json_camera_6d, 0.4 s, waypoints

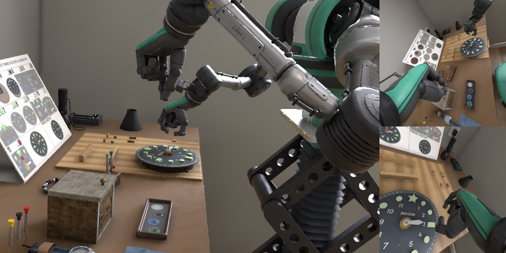R -57 28 1268, -13 97 20, -76 -22 61, 12, tips 17 28 107, 18 66 108, 6 43 73, -10 41 64, -22 40 57. L -50 -64 787, -9 96 26, 59 26 -77, 0, tips 14 -41 123, 18 -52 126, 6 -44 68, -10 -42 60, -21 -40 54. Base. Camera 1206, 10 -96 -26
{"right": {"position": [-0.057, 0.028, 1.268], "rotation": [-0.640, 0.072, -0.765, -0.757, -0.224, 0.613], "gripper": 0.012, "thumb": [0.017, 0.028, 0.107], "index": [0.018, 0.066, 0.108], "middle": [0.006, 0.043, 0.073], "ring": [-0.010, 0.041, 0.064], "little": [-0.022, 0.040, 0.057]}, "left": {"position": [-0.050, -0.064, 0.787], "rotation": [0.804, -0.083, 0.588, 0.587, 0.262, -0.766], "gripper": 0.000, "thumb": [0.014, -0.041, 0.123], "index": [0.018, -0.052, 0.126], "middle": [0.006, -0.044, 0.068], "ring": [-0.010, -0.042, 0.060], "little": [-0.021, -0.040, 0.054]}, "base": [0.000, 0.000, 0.000]}

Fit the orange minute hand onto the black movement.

{"right": {"position": [-0.053, 0.034, 1.390], "rotation": [-0.557, 0.143, -0.818, -0.824, -0.219, 0.523], "gripper": 0.012, "thumb": [0.017, 0.028, 0.107], "index": [0.018, 0.066, 0.108], "middle": [0.006, 0.044, 0.074], "ring": [-0.010, 0.041, 0.066], "little": [-0.022, 0.040, 0.059]}, "left": {"position": [-0.050, -0.064, 0.787], "rotation": [0.804, -0.083, 0.589, 0.587, 0.262, -0.766], "gripper": 0.000, "thumb": [0.015, -0.043, 0.122], "index": [0.019, -0.049, 0.125], "middle": [0.006, -0.044, 0.068], "ring": [-0.010, -0.042, 0.060], "little": [-0.021, -0.040, 0.054]}, "base": [0.000, 0.000, 0.000]}
